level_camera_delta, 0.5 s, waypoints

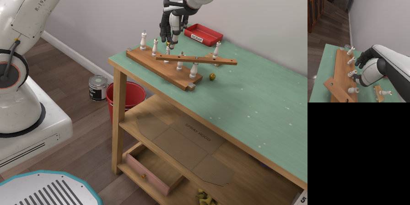R 121 520 1023, -1 100 0, -33 0 94, 34, tips 22 38 177, 33 94 178, 9 94 178, -14 57 93, -30 56 84. Camera 1462, 7 64 77, 99 -11 0

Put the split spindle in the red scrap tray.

R501507501500500500494t500504500i500496500m500497500r500500500l501500500
